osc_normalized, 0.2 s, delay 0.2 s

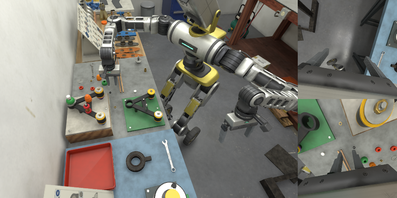R 455 -232 114, 0 0 -100, 78 -62 0, 30. L 303 434 208, 13 22 -97, 87 -50 0, 110. Base. Camera 793 411 836, -45 -44 -78, -73 68 3

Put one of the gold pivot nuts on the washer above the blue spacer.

[0.059, -0.285, -0.056, -0.007, -0.006, 0.084, 0.46, 0.000, 0.000, 0.000, 0.000, 0.000, 0.000, -1.00, 0.000, 0.000, 0.000]
